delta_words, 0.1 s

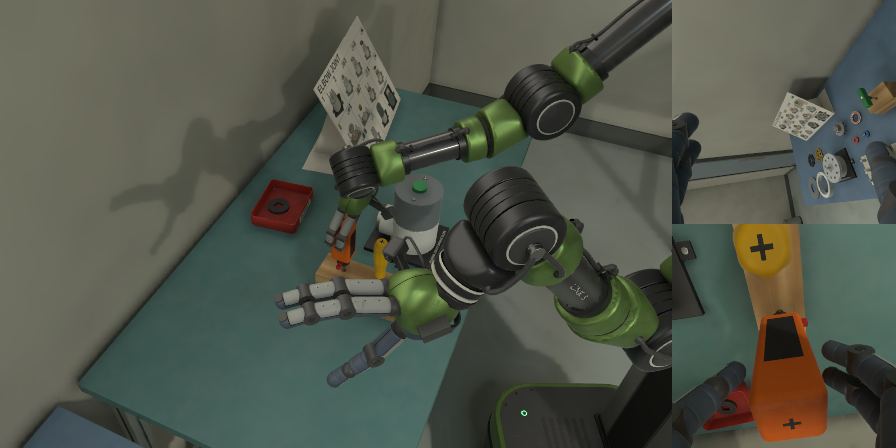R 20 878 878, -20 98 6, -45 -4 -89, 60, tips 0 -39 146, 12 38 147, -12 38 147. L -18 526 359, -92 32 -23, 31 95 8, 126, tips 0 75 145, 12 -74 147, -12 -74 147. Base. Camera 1888, 0 70 72, 100 0 0

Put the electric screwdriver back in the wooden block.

R up 42 open 1t500500500i500501500m500501500 L right 0 tipaway 0 B500500500
